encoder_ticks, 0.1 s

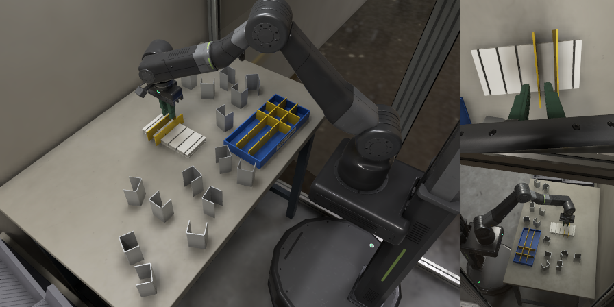R joints -23 55 55 0 69 -66, 681 189 100, -1 -1 -100, 100 -2 -1, 20. Torso joints 484. Base. Camera -22 839 960, 38 -54 -75, -82 -57 0
1790,2678,2679,2045,2838,1293,20,484,0,0,2048

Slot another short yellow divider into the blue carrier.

1790,2683,2686,2046,2821,1293,20,484,0,0,2048
